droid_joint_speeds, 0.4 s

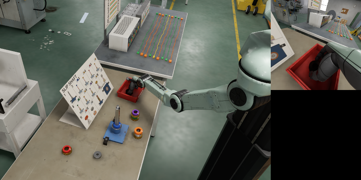R joints 85 39 39 -12 -37 52, 149 -766 828, 32 -20 -93, -54 -84 0, 32, tips 19 21 149, 20 91 150, 8 54 75, -14 52 68. Torso joints 722. Base. Camera 751 375 1967, -37 -65 -66, -90 43 8

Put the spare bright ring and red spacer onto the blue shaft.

[-0.01, -0.14, 0.60, 0.11, -0.45, -0.14, 0.62, 0.000, -0.023, 0.000, 0.000, 0.027, 0.000, 0.000, -0.001, 0.016, 0.000, -0.005, 0.015, 0.000, 0.000, 0.000, 0.000]
